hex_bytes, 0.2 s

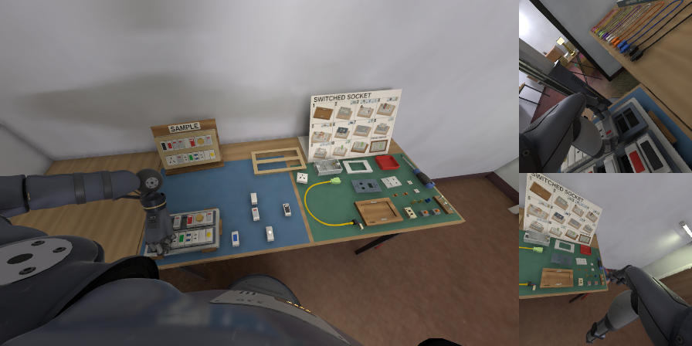R 528 304 122, 0 100 0, 46 0 89, 96, tips 15 -12 123, 21 106 124, 4 106 125, -13 107 122, -28 104 102. L -318 605 172, 1 100 -2, -13 2 99, 41, tips 15 -18 124, 24 -74 126, 6 -74 125, -10 -42 58, -22 -42 52. Base. Camera 655, 0 80 60, 100 0 0

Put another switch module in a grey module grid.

800800800800800800000800800800800800800800800800800800800800800800803801839800800800BB77F381480C8008008008037F780C8027F67F4800800800800800800
